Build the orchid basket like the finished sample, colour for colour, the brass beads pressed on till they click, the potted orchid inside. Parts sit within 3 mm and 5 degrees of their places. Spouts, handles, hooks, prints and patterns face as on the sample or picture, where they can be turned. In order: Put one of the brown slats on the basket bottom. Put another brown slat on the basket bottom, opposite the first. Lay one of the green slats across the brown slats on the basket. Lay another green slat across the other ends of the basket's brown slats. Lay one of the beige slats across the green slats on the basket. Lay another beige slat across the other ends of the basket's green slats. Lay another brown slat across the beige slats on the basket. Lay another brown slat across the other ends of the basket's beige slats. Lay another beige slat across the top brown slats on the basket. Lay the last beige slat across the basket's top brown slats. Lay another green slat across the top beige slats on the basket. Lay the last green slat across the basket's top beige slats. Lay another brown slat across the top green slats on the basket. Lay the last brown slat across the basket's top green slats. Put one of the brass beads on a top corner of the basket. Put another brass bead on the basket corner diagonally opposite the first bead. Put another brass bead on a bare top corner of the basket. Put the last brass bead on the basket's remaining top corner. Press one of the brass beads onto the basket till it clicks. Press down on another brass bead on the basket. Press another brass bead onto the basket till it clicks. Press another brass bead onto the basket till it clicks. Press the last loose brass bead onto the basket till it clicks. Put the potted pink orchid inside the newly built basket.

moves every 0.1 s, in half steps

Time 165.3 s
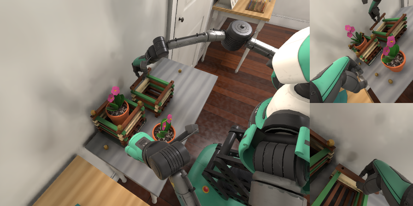C552 R481641401502600499414502551003t515534624i516559625m507545562r490542556l478542551e585590410 L492628298500600500568500427011t515472624i515434626m506457574r490460566l479461560e547622219

R500522500
R500526500
R502526499
R502522499
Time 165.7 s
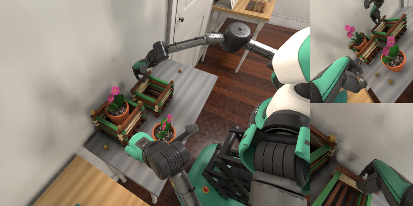C552 R481646401502600499414502551003t515534624i516559625m507545562r490542556l478542551e585592410 L492628298500600500568500427011t515472624i515434626m506457574r490460566l479461560e547622219

R500512500
R500504500
hold
hold
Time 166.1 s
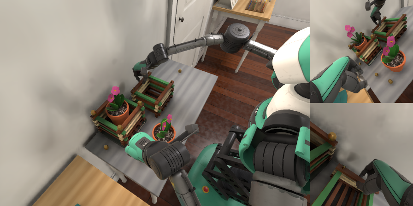C552 R481648401502600499414502551003t515534624i516559625m507545562r490542556l478542551e585593410 L492627298500600500568500427011t515472624i515434626m506457574r490460566l479461560e547622219

Rt501509497i501491497
Rt500499500i500499500
Ri500501500
Rt500499500i500502500
Rt500499500i500502500
Rt500498500i499503500
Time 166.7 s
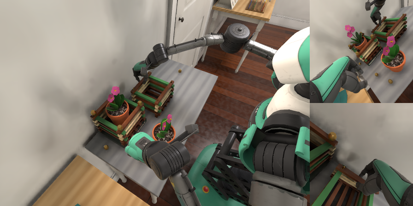C552 R481648401502600499414502551007t515531624i516562625m507545562r490542556l478542551e585593410 L492628298500600500568500427011t515472624i515434626m506457574r490460566l479461560e547622219

Rt500494500i499506500m500499504r500500503l500498503
Rr500499504l500499503
Ri500504500m500499508r501497504l501498506
Ri500502500m500500505r500499505l501500504
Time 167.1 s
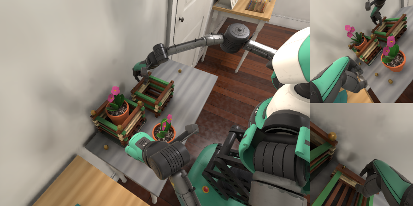C552 R481648401502600499414502551015t515526624i515568625m507543569r490540560l478540555e585593410 L492627298500600500568500427011t515472624i515434626m506457574r490460566l479461560e547622219

Rr500500504l500500503
Rm500500502r500500504l500500502
Rm500500502r500500502
Rm500500502r500500502
R500492500m500500502l500500501
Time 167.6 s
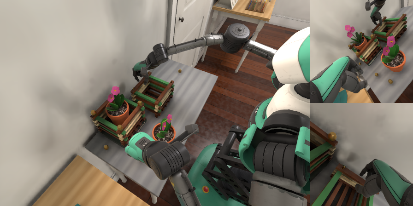C552 R481648401502600499414502551015t515525624i515568625m507543572r490540565l478540558e585593410 L492627298500600500568500427011t515472624i515434626m506457574r490460566l479461560e547622219

R502482499m500500502
R503464503m499500502l501499501
R508446508
R520442517500498500500
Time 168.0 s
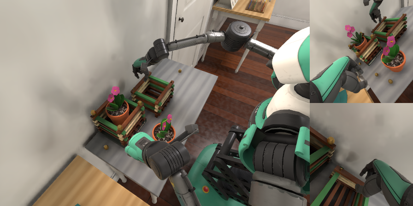C552 R482641401502600499414502551015t515525624i515568625m506543574r490541566l479539559e586590411 L491628298500600500568500427011t515472624i515434626m506457574r490460566l479461560e547622219

R539450531e535470537
R558472549500496500500e557474556
R570500562e570486566
R576526565500496500500
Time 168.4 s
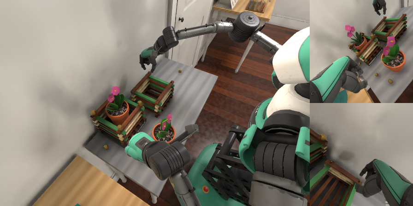C552 R492635411501600500413501549015t515525624i515568625m506543574r490541566l479539559e597585422 L492628298500600500568500427011t515472624i515434626m506457574r490460566l479461560e547622219

R576540565499494498500
R573544564499494498500
R573546564500496500500
R575546564500496500500e581518542
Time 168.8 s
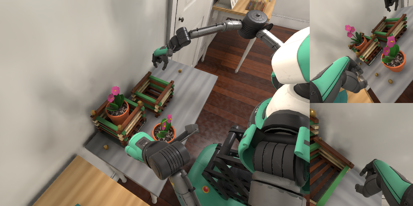C552 R508644425501600500411501546015t515525624i515568625m506543574r490541566l479539559e613590434 L492627298500600500568500427011t515472624i515434626m506457574r490460566l479461560e547622219

R576546565500496500500e582514534
R575544564500496500500
R575544564500494500500
R573546564
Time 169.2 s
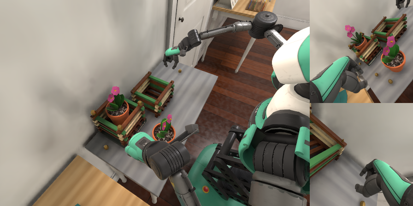C552 R523653439500600500410500543015t515525624i515568625m506543574r490541566l479539559e630594441 L492627298500600500568500427011t515472624i515434626m506457574r490460566l479461560e547622219

R573546564500496500500
R569546560500496500500e564518507
R562544554
R544536538
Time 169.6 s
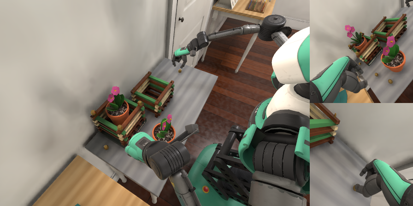C552 R537663452500600500409500541015t515525624i515568625m506543574r490541566l479539559e644598443 L492628298500600500568500427011t515472624i515434626m506457574r490460566l479461560e547622219

R524532520
R509522507
hold
hold
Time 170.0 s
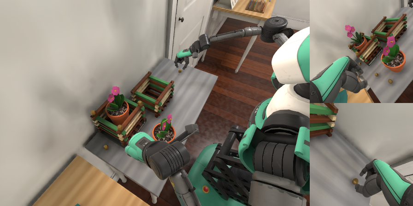C552 R541668454500600500409500541015t515525624i515568625m506543574r490541566l479539559e646600444 L492627298500600500568500427011t515472624i515434626m506457574r490460566l479461560e547622219

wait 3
R498500501
hold
hold
R499498498
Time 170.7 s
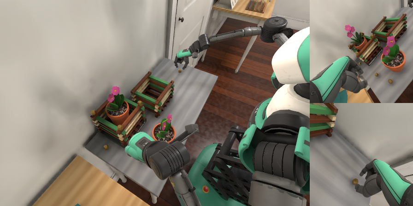C552 R540668454500600500409500541015t515525624i515568625m506543574r490541566l479539559e646600444 L492627298500600500568500427011t515472624i515434626m506457574r490460566l479461560e547622219

hold
R500502500
R500516500
R500528500
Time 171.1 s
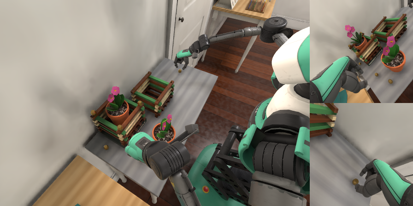C552 R540669454500600500409500541015t515525624i515568625m506543574r490541566l479539559e646601444 L492627298500600500568500427011t515472624i515434626m506457574r490460566l479461560e547622219

R502534499
R502528499
R502516499
hold
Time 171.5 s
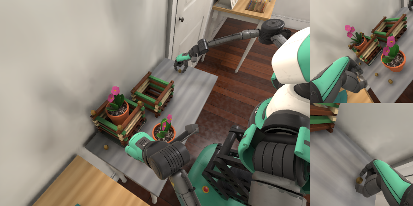C552 R540675454500600500409501541015t515525624i515568625m506543574r490541566l479539559e645603444 L492627298500600500568500427011t515472624i515434626m506457574r490460566l479461560e547622219

hold
R500500500
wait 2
Rt500504500i500495500
hold
Rt500504500i500495500
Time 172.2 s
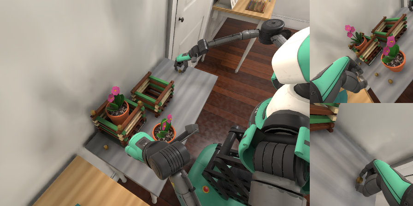C552 R540675454500600500409500541013t515527624i515567626m506543574r490541566l479539559e645603444 L492627298500600500568500427011t515472624i515434626m506457574r490460566l479461560e547622219

Rt500504500i500494500
hold
Rt500501500i500497499
Rt501508498i502491497m500500498r500500499l500500499
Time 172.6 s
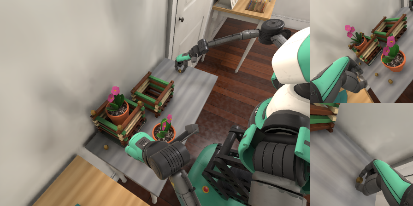C552 R540675454500600500409500541009t515529625i515563626m506543574r490541566l479539559e645603444 L492627298500600500568500427011t515472624i515434626m506457574r490460566l479461560e547622219

Rt501515495i502486494m501500497r500500497l500500497
Rt502518494i503484494l501500497
Ri503484494m500500497r500500497
Rm500500497r500500497l501501498
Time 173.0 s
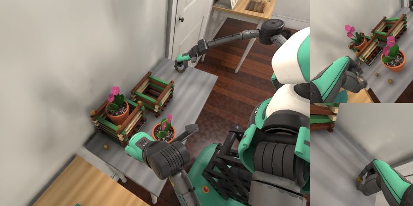C552 R540675454500600500409500541006t515531624i516561625m507543571r490540563l479539557e645603444 L492627298500600500568500427011t515472624i515434626m506457574r490460566l479461560e547622219

Ri502484495m500500497l500500498
R500492500m500500497r500500497l500500498
R500480500m500500497l500500498
R491466495m500500497r500501497l500501498
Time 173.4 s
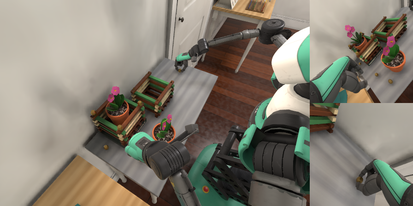C552 R540673454500600500409500541006t515531624i516561625m507544567r490540560l479540554e645602444 L492627298500600500568500427011t515472624i515434626m506457574r490460566l479461560e547622219

R478454485e487480499
R461448471m500500497r500501498l500501498e467478499
R443444457e453474496
R432446448e439478494
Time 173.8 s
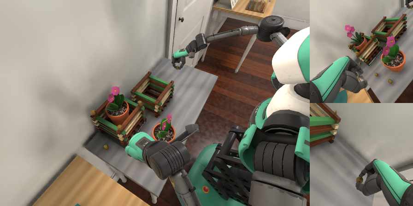C552 R533663449500600500409500541006t515531624i516561625m507544564r490541557l478541552e639598443 L492627298500600500568500427011t515472624i515434626m506457574r490460566l479461560e547622219

R427446446m500501499r500501499l500501499e430474489
R426448445
R424446445
R426450445m500501500r499501499
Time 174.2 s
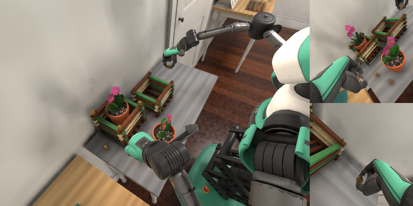C552 R518652437501600500409501541007t515531624i516561625m507544563r490542556l478542551e624593440 L492627298500600500568500427011t515472624i515434626m506457574r490460566l479461560e547622219

R426450445
R427448446e426474464
R426450445e425476458
R430454447e431482456
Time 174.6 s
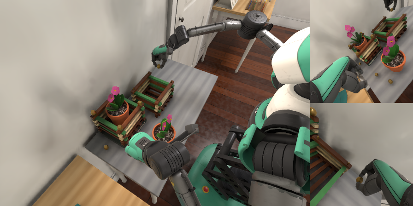C552 R502642425501600500409501541007t515531624i516561625m507545563r490543556l478542551e609589432 L492628298500600500568500427011t515472624i515434626m506457574r490460566l479461560e547622219

R436462453e437486455
R449476463
R465490474
R478500485
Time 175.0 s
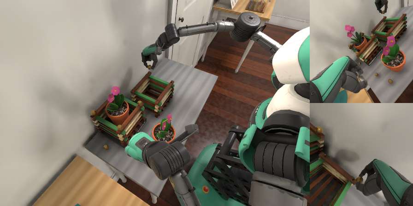C552 R491636416501600500409501541007t515531624i516561625m507545563r490543556l478542551e598587424 L491628298500600500568500427011t515472624i515434626m506457574r490460566l479461560e547622219

R491502493
hold
hold
hold
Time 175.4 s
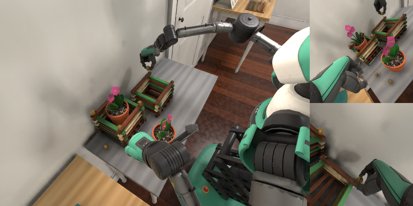C552 R490637415500600500409500541007t515531624i516561625m507545563r490543556l478542551e597588423 L492627298500600500568500427011t515472624i515434626m506457574r490460566l479461560e547622219

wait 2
R500504500500498496500
R500508500499498492500
R497512499499500494500
R500514500
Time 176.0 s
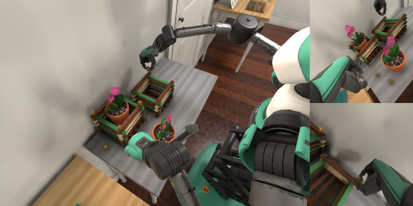C552 R490638416504600499409504540007t515531624i516561625m507545563r490543556l478542551e595589421 L492627298500600500568500427011t515472624i515434626m506457574r490460566l479461560e547622219

R501516502
R501514502
R500514500
R501512497
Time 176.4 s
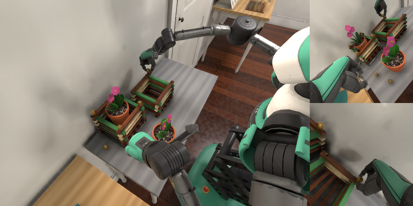C552 R490641416504600500409504541007t515531624i516561625m507545563r490543556l478542551e595590422 L492627298500600500568500427011t515472624i515434626m506457574r490460566l479461560e547622219

R500508500
hold
R500500500
hold
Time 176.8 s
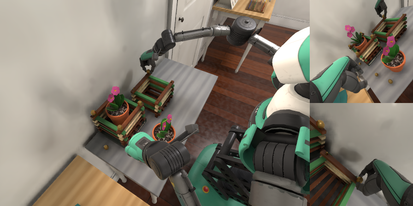C552 R490643416504600500409504541007t515531624i516561625m507545563r490543556l478542551e595591422 L492627298500600500568500427011t515472624i515434626m506457574r490460566l479461560e547622219

Rt501513497i502488496 L500500500t500503500i500498500
Rt500504499i500496499 L505512502
Rt500499500i500501500 L511528504501502497500
Rt500499500 L516544506504508494500
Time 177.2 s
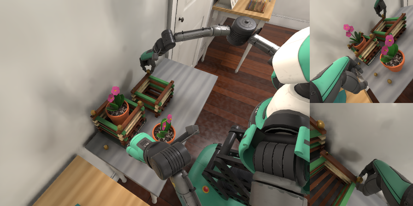C552 R490643416504600500409504541009t515529624i515562626m507545563r490543556l478542551e595591422 L493630298500600500568500426015t515474624i515432626m506457574r490460566l479461560e548623218

Rt500498500i500502500 L519560509508514492500e531528496
Rt500498500i500502500 L524574511511520489500e534534498
R500498500t501497500i500503500 L527586512511522485500e535530496
R500486500i500503500m500500501r500500501l500500501 L530590513512524482500e533520495
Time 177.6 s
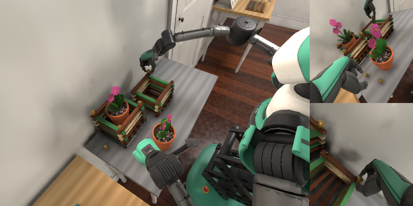C552 R490643416504600500409504541012t515527624i515564626m507545563r490543556l478542551e595591422 L497643301507600505559500419015t515475624i515432626m506457574r490460566l479461560e555629217

R504474498t500499500i500503500m500498504r500500503l500498504 L528588514510524483500e524516496
R519462498m500499506r500499504l500499503 L524578511509518485500e516504497
R540460498m500500506r500498507l501498505 L521568508507512491500e509484492
R566462498m499500506r500499504l501500503e557470537 L513552505503508497500e503472488
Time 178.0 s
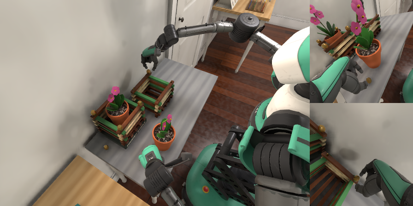C552 R494636415504600500409504541015t515526624i515568626m507544568r490541560l478540554e598587424 L503662304520597511546500411015t515475624i515432626m506457574r490460566l479461560e559629216

R587472495m499500505r500501503l500500503e576472546 L507536501e497472493
R598480495498500501500m500499504r500500502l500500502e588478547 L503516501500500500500e499482494
R602488494498500501500m500500502r500500502
R603492493500500500500l501500501
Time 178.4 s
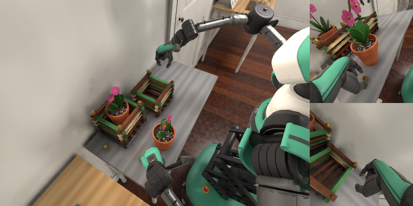C552 R513632415503600500409503541015t515526624i515568626m506543573r490541564l478540558e615583434 L504667304521597510544500410015t515475624i515432626m506457574r490460566l479461560e559625215

R603490493500500500500m500500501r500500501l501500501
R602490494498500501500r500499501
R602492494e596504520
R602494494500498500500r500499501l500499501e594504512
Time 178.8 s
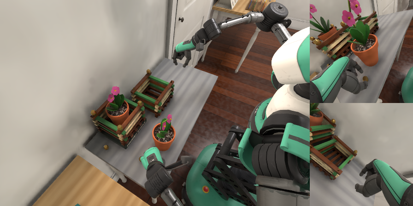C552 R534630414501600500409501541015t515526624i515568626m506543574r490541565l479540559e635583440 L504667304521597511544500410015t515475624i515432626m506457574r490460566l479461560e559625215

R602494494e595510507
R595494494500500500500e588516502
R585494494
R562496497
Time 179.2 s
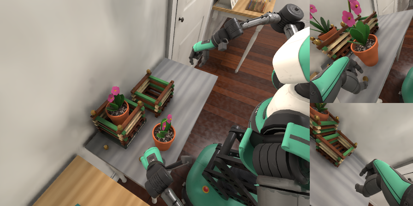C552 R554629413500600500409500540015t515526624i515568626m506543574r490540566l478539560e654586441 L504667304521597511544500410015t515475624i515432626m506457574r490460566l479461560e559625215

R539496499
R518498501
R506500499
hold
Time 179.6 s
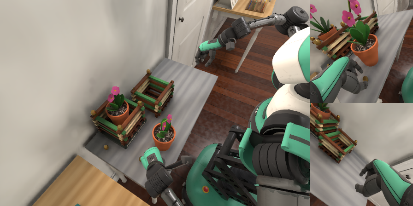C552 R559628413501600500408501540015t515526624i515568626m506543574r490540566l478539560e659588441 L504667304521597510544500410015t515475624i515432626m506457574r490460566l479461560e559625215

hold
L500514500
L500530500e496482495
L500534500e495476493
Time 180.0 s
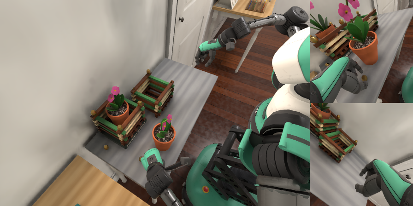C552 R559628413501600500409501540015t515526624i515568626m506543574r490540566l478539560e659588441 L504671304521597510544500410015t515475624i515432626m506457574r490460566l479461560e558623214

L499528498e496480495
L499516498
hold
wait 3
L501498502t500496500i500503500
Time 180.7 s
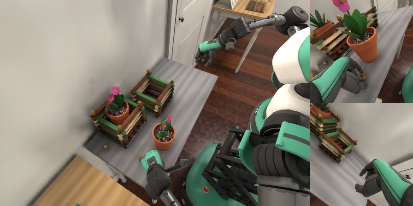C552 R559628413501600500409501540015t515526624i515568626m506543574r490540566l478539560e659588441 L503674304521597510544500410015t515475624i515432626m506457574r490460566l479461560e558621214

L499496503t500494500i500506500e495488498
hold
Lt500495500i501506500
Lt500497499i500504499
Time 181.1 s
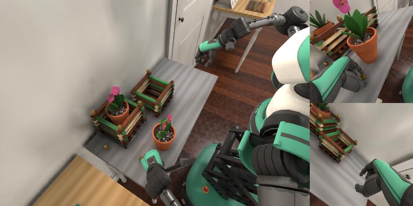C552 R559628413501600500409501540015t515526624i515568626m506543574r490540566l478539560e659588441 L503674304521597510544500410009t515470625i515437626m506457574r490460566l479461560e557619214

L500498500t500491497i501510497m500500498r500500498l500499498
L500490500t501484495i502516494m500500497r500500497l501500497
L500476500t502482494i503517494m500500497l501499497e501492497
L500456500m500500497r500500497l501499497
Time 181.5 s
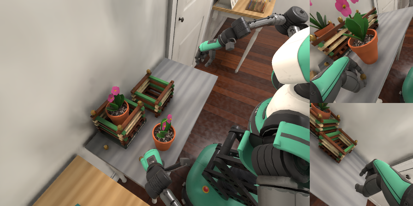C552 R559628413501600500409501540015t515526624i515568626m506543574r490540566l478539560e659588441 L503672304521597511544500410007t515470624i515439625m506457572r490460564l479461558e557619214

L499438503m500500497r500500497
L492420506m500500497l500500498
L483406512m500500497r500500497l500500498e472496510
L473402518
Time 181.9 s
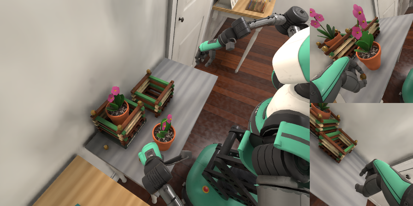C552 R559628413501600500409501540015t515526624i515568626m506543574r490540566l478539560e659588441 L502656306521597511544500410006t515469624i516439625m506456568r490460560l479460554e554617214

L466404528m500500497r500499497l500499498
L467410540
L474414550m500500497l500499498
L487418560r500499498
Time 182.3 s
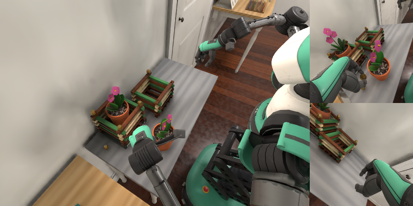C552 R559628413501600500409501540015t515526624i515568626m506543574r490540566l478539560e659588441 L495636313521597511544500410006t515469624i516439625m506456565r490459558l478459552e541611219

L497424569
L505432578t503483495m500499499r499499499l500499499
L511440582
L514458590
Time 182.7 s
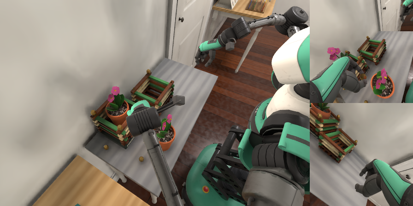C552 R559628413501600500409501540015t515526624i515568626m506543574r490540566l478539560e659588441 L495622329521597510544500410007t515469624i516439625m506456563r490458556l478458551e528601229

L517480595m500499499r500498499e454452561
L517506597e459454561
L519528594
L518550588
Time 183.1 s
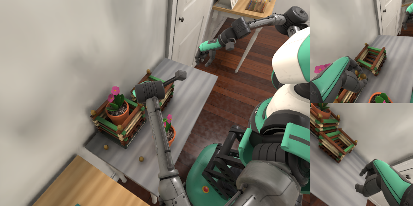C552 R559628413501600500409501540015t515526624i515568626m506543574r490540566l478539560e659588441 L498620347521597510544500410007t515469624i516439625m506455562r490457555l478458551e519591242

L515560581
L514556568
L510548554
L508534538
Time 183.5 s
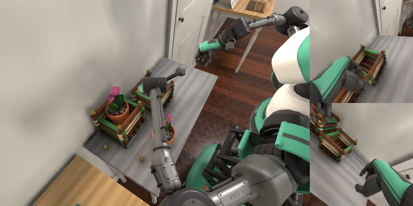C552 R559628413501600500409501540015t515526624i515568626m506543574r490540566l478539560e659588441 L501631363522597510544500410007t515469624i516439625m506455562r490457555l478458551e513589253

L506524524
L503512512
L502506504
L500502500
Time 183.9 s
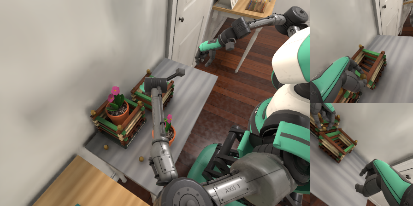C552 R559628413501600500409501540015t515526624i515568626m506543574r490540566l478539560e659588441 L502636368521597511544500410007t515469624i516439625m506455562r490457555l478458551e511589256

hold
hold
hold
L501502502494500501500e499488509
L503506501492500501500
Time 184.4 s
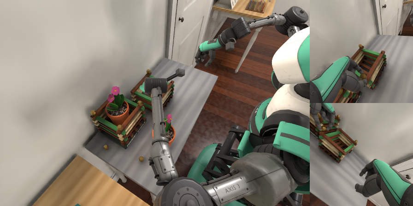C552 R559628413501600500409501540015t515526624i515568626m506543574r490540566l478539560e659588441 L502637368521597509544499410007t515469624i516439625m506455562r490457555l478458551e511589257

L503510503492500501500
L501514502
L500514500
L500514500
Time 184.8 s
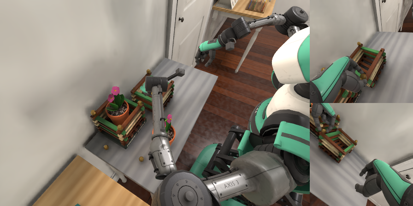C552 R559628413501600500409501540015t515526624i515568626m506543574r490540566l478539560e659588441 L502639369521598506544496410007t515469624i516439625m506455562r490457555l478458551e511588259

L500512500
L500512500
hold
hold
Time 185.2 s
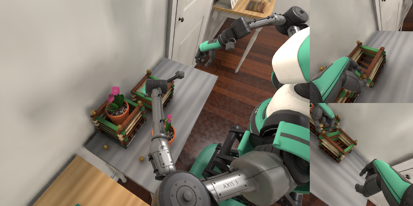C552 R559628413501600500409501540015t515526624i515568626m506543574r490540566l478539560e659588441 L502642369521598506544496410007t516469624i516439625m506455562r490457555l478458551e511589259

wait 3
Lt501491498i501508498
Lt500501500i500501500
Li500499500
Lt500501500i500499500
Lt500501500i500498500
Lt500502500i500497500
